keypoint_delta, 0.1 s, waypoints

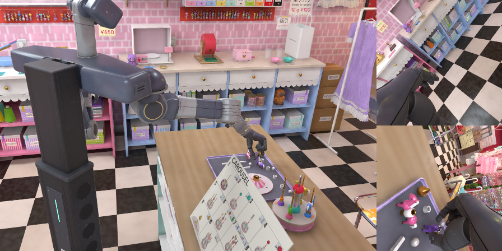R 353 810 1328, 18 88 -43, 92 0 39, 12, tips 15 28 125, 16 66 126, 6 44 74, -10 40 66, -21 39 60. L -436 639 1586, 0 100 -1, -16 -1 -99, 96, tips 15 12 123, 21 -106 124, 4 -106 125, -13 -107 122, -28 -104 102. Base. Camera 858, 1 44 90, 100 -3 0

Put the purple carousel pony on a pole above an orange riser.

R498500500507501502498501499t500500500i500500500m500500500r500500500l500500499 L501500500498499499500500499 B500500500
